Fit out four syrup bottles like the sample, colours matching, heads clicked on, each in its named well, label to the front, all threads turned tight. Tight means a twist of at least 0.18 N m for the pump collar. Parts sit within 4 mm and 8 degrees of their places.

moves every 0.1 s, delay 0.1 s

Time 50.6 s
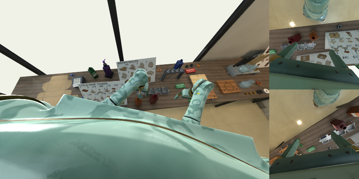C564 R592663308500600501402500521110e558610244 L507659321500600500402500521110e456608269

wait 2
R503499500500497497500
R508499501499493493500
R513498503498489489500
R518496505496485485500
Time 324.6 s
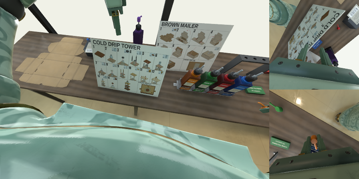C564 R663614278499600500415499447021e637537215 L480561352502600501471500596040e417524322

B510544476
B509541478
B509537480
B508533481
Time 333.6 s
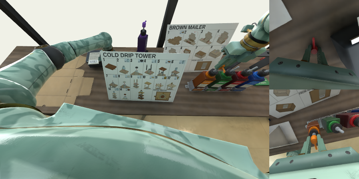C564 R606591325500600500600500496021e629541257 L455641374501600500422500562021e417565316

R500493500 L500501500
R499494500
hold
hold
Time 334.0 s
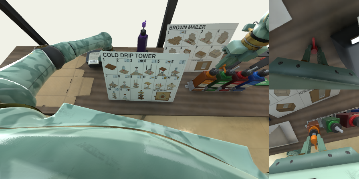C564 R606590325500600500600500496021e629540257 L455641374501600500422500562021e417565316

R499500500 L501482499
R499503500 L501463499
L501452499
R500499498500500500515 L502450498
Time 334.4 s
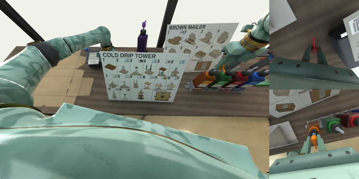C564 R606591325500600500600500496021e629541257 L456628374501600501422500562021e412560316

R500499499 L503449498
L504450497500498500500
L507449496500495500500
R500497499 L509449495499492500500
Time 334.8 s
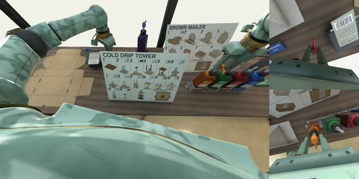C564 R606590325500600499600500496036e629541257 L458606372501600501420500560021e409550318

R501482499500505500500 L512450493499491500500
R503466497500512500500 L514451492500490500500
R509460491500519500500 L516453490500490500500
R517463485500525500504 L520455487499490500500
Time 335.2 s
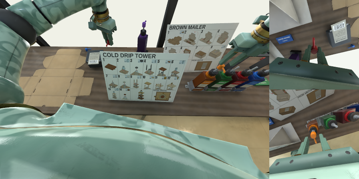C564 R607580324500600500599500483036e629537256 L463587369501600501413500549021e410541319

R527472477500529501500 L525458485499490500500
R534483472500529501500 L528462484500491500500
R533492473500523500500 L532467481500491500500
R526497477500516500500 L535472479500491500500
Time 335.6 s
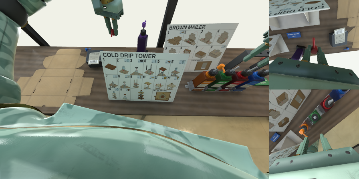C564 R621570313499600500581501441040e634530243 L477568362501600501406501534021e417525322

R514500487499508500500 L538479478
R504500496 L541486477
L542493476
L541496476
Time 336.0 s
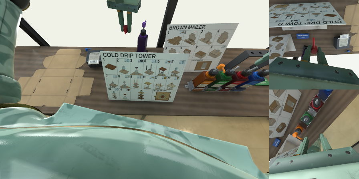C564 R625570309499600500576500435040e635530239 L492561353501600501404500530021e425518323

L536498479
L527499484
L514500492e511502501
L503500498
